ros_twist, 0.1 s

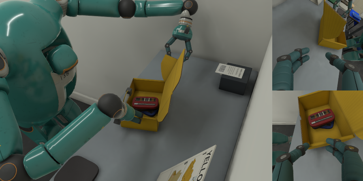R 416 -117 86, 3 58 -81, 98 -20 -10, 44, tips 0 -31 146, 12 30 147, -12 30 147. L 566 207 136, -19 -65 -73, -96 -4 28, 42, tips 0 30 145, 12 -30 146, -12 -30 146. Base. Camera 618 -698 759, -20 72 -67, 98 20 -8

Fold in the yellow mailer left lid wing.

right_twist: {linear: {x: 0.000, y: 0.000, z: 0.000}, angular: {x: 0.00, y: 0.00, z: 0.00}}
right_gripper: {position: 0.046}
right_thumb: {thumb_x: 0.000, thumb_y: 0.000, thumb_z: 0.000}
right_index: {index_x: 0.000, index_y: 0.000, index_z: 0.000}
right_middle: {middle_x: 0.000, middle_y: 0.000, middle_z: 0.000}
left_twist: {linear: {x: -0.013, y: -0.041, z: -0.001}, angular: {x: -0.27, y: 0.24, z: -0.16}}
left_gripper: {position: 0.041}
left_thumb: {thumb_x: 0.000, thumb_y: -0.024, thumb_z: 0.000}
left_index: {index_x: 0.000, index_y: 0.014, index_z: -0.002}
left_middle: {middle_x: 0.000, middle_y: 0.014, middle_z: -0.002}
cmd_vel: {linear: {x: 0.000, y: 0.000}, angular: {z: 0.00}}
